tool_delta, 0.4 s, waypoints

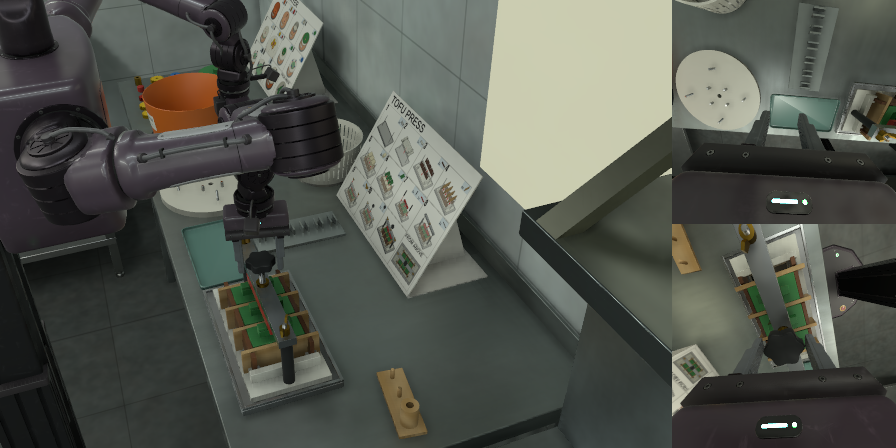R -153 817 1028, 0 100 0, -99 0 -13, 59. L -227 777 1407, 0 100 0, 35 0 -94, 40. Base. Camera 1008, -1 58 81, 100 2 0

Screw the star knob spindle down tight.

R500500500500500398500 L500500500499499499500 B500500500
